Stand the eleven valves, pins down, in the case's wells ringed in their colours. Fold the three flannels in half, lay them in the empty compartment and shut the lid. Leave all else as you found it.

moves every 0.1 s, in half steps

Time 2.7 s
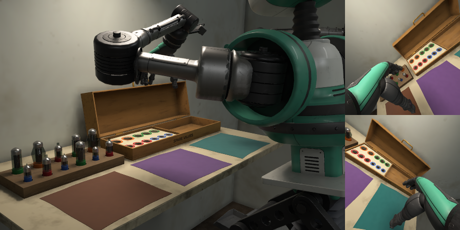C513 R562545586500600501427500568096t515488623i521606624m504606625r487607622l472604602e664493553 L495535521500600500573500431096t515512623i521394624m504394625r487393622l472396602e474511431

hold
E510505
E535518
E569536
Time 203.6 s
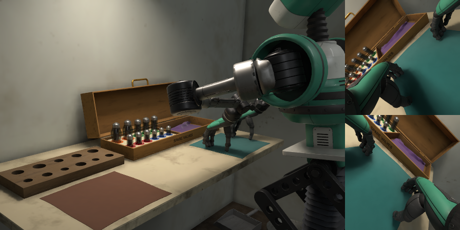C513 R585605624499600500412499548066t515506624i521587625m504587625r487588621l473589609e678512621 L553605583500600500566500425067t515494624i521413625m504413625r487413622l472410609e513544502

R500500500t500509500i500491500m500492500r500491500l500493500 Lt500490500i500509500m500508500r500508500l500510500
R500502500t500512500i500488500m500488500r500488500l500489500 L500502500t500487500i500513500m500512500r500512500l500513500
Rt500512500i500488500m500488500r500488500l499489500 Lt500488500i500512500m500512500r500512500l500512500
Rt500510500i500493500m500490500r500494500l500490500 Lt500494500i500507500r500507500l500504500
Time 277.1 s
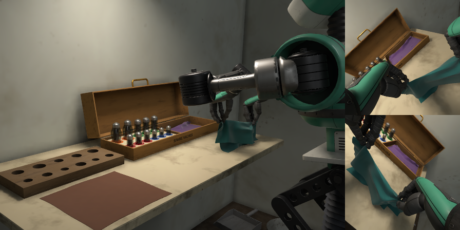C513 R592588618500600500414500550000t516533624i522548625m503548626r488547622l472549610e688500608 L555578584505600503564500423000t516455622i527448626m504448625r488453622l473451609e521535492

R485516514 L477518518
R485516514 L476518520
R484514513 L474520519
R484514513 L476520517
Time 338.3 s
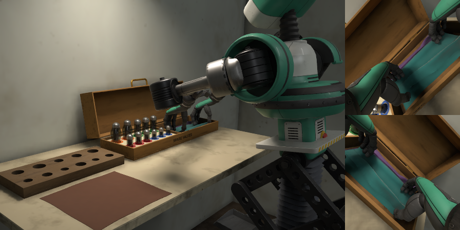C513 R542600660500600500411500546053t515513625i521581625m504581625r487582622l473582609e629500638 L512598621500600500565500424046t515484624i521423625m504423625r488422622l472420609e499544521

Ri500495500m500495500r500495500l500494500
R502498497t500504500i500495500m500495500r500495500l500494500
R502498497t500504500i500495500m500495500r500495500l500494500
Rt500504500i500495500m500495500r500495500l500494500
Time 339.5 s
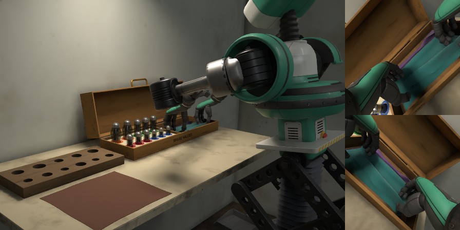C513 R543600658500600500411500547017t515529625i521560626m504562625r487562622l472562609e631500639 L512598621500600500565500424046t515484624i521423625m504423625r488422622l472420609e499544521

Rt500505500i500494500m500495500r500494500l500496500
Rt500506500i500494500m500495500r500494500l500496500
Rt500506500i500494500m500495500r500494500l500496500
Rt500506500i500493499m500495500r500494500l500495500
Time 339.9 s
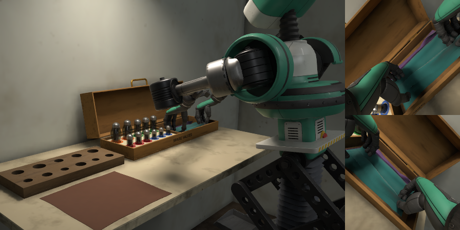C513 R543600658500600500411500547003t516536625i521553626m504556625r487554622l472557609e631500639 L512598621500600500565500424046t515484624i521423625m504423625r488422622l472420609e499544521

Rt499506500i500493499m500495500r500494500l500495500
Rt499506500m500495500r500494500l501495500
Rt500508500m500495500l501495500
Rt500505499i500498500m500495500
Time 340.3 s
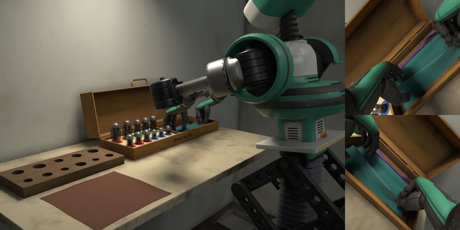C513 R543600658500600500411500547000t514537627i521550626m504551626r487548622l472550609e631500639 L512598621500600500565500424046t515484624i521423625m504423625r488422622l472420609e499544521

Rt501512496i499494498m500498498
Rt502519493i499490496m500496497
Rt503524491i498487495m500495497
hold
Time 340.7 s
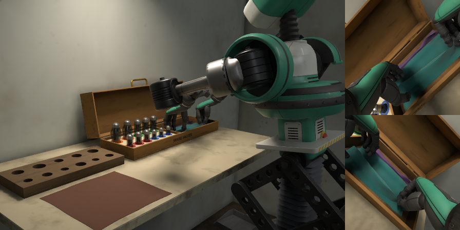C513 R543600658500600500411500547000t514538626i521550626m504550626r487547622l473549609e631500639 L512599621500600500565500424046t515484624i521423625m504423625r488422622l472420609e499544521

hold
hold
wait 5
L501500498t500496500i500504500m500503500r500504500l500503500
L501502498t500495500i500505500m500505500r500505500l500504500
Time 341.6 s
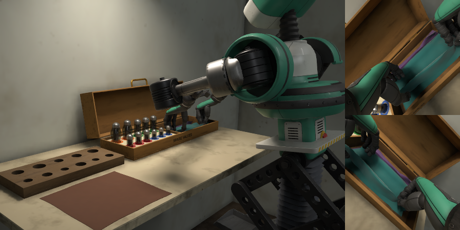C513 R543600658500600500411500547000t513538626i520550626m504550626r487547622l473549609e631500639 L512599621500600500565500424045t515483624i521424625m504423625r488423622l472421609e499544521

L502504497i500505500r500505500l500504500
L503502495t500496500i500505500m500505500r500505500l500504500
L503502495t500497500i500505500m500505500r500505500l500505500
Lt500497500i500505500r500505500l500505500
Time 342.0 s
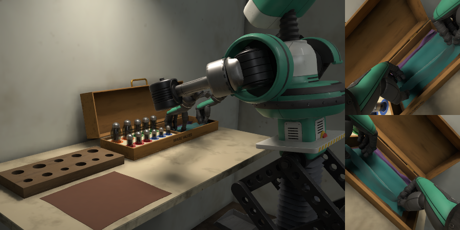C513 R543600658500600500411500547000t513538626i520550626m504550626r487547622l473549609e631500639 L512599620500600500565500424031t515477624i521432625m504431625r488431622l472428609e499544521

L502500497t500497500i500505500m500505500r500505500l500505500
L503500495t500497500i500505500m500504500r500505500l500505500
L502500494t500496500i500506500m500505500r500505500l500505500
L501500496t500496500i500506500m500505500r500505500l500506500
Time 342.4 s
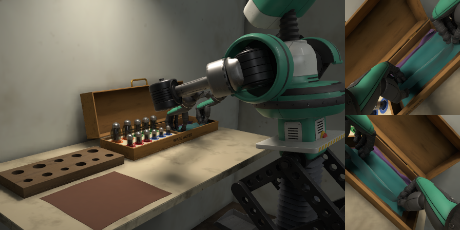C513 R543600658500600500411500547000t513538626i520550626m504550626r487547622l473549609e631500639 L513599620500600500565500424022t515474624i521438626m504436625r488437622l472434609e499545520

L501498498t500496500i500506500m500505500r500505500l500506500
Lt500496500i500506500m500505500r500505500l501506500
Lt500496500i500506500m500505500r500505500l501506500
Lt500496500i500506500m500505500r500505500l500506500
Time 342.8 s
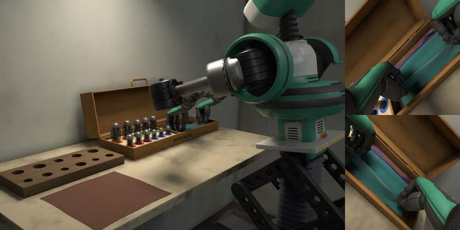C513 R543600658500600500411500547000t513538626i520550626m504550626r487547622l473549609e631500639 L513599619500600500565500424012t515470624i521445626m504442625r488442622l473441609e498545520

Lt500496500i500506499m500505500r500505500l500506500
Lt499495500i500507498m500505500r500505500l500506500
Lt499495500m500505500r500506500l500506500
Lt500495500m500505500r500506500
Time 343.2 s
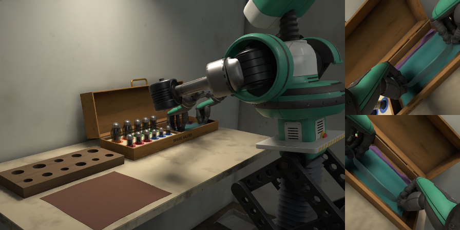C513 R543600658500600500411500547000t513538626i520550626m504550626r487547622l473549609e631500639 L513599620500600500565500424001t515465625i521450625m504449625r487450622l472449610e499545520

Lt500494500m500505500
Lt500493499
Lt500495499i499501500m500501499
Lt501488496i499505498m501504498
Lt501482494i499509497m501505498
Lt502479492i499511495m501506497
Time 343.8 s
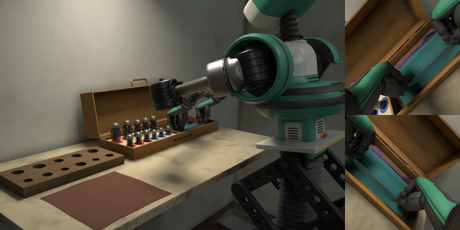C513 R543600658500600500411500547000t513538626i520550626m504550626r487547622l473549609e631500639 L513599620500600500565500424000t515463625i521449626m504451626r488453622l472451610e499545520

hold
hold
hold
R497490505 L493490503
R490478510 L487480508
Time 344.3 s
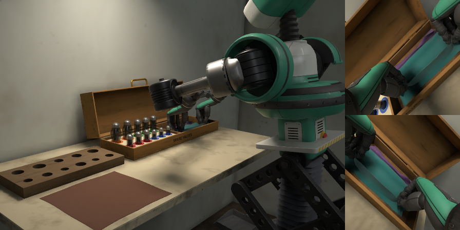C513 R543600659500600500411500547000t513538626i520550626m504550626r487547622l473549609e631500639 L513599620500600500565500424000t515462625i521448626m504451626r488453622l472451610e498544520

R482468514 L481470513
R477466518e489486495 L480466515
R476464520e494496498 L478462517e496476509
R477464518e497496498 L478464517e497476508
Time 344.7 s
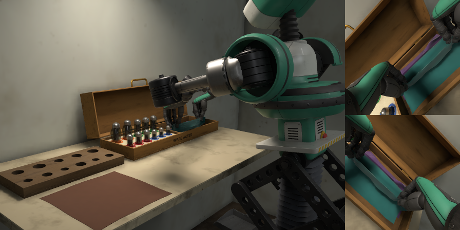C513 R539593662500600499411500546000t513538626i520550626m504550626r487547622l473549609e628497638 L509592623500600500565500424000t515462625i521448626m504451626r488453622l472451610e498541522

R479460519 L478462517
R481460516 L480460515
R485458511 L483456510
R491456509 L491454506
